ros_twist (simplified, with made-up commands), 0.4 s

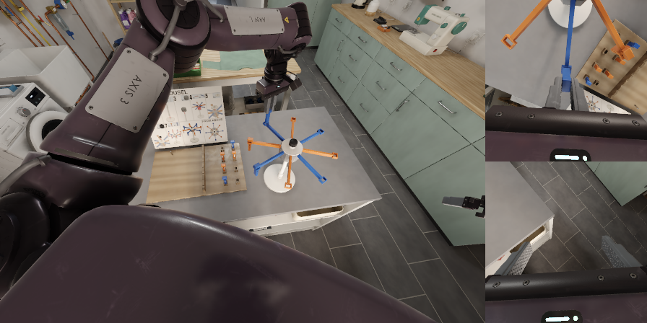R 431 -467 1224, 51 -23 -83, -12 -97 20, 110. L 633 117 1191, 0 0 -100, -81 59 0, 13. Base. Head 22 57. Camera 121 23 1610, 50 20 -84, 37 -93 0

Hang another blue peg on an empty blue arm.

right_twist: {linear: {x: -0.001, y: 0.000, z: 0.001}, angular: {x: 0.00, y: 0.00, z: 0.00}}
right_gripper: {position: 0.110}
left_twist: {linear: {x: 0.001, y: 0.000, z: -0.012}, angular: {x: 0.00, y: 0.00, z: 0.00}}
left_gripper: {position: 0.000}
cmd_vel: {linear: {x: 0.000, y: 0.000}, angular: {z: 0.000}}
head: {pan: 0.00, tilt: 0.00}
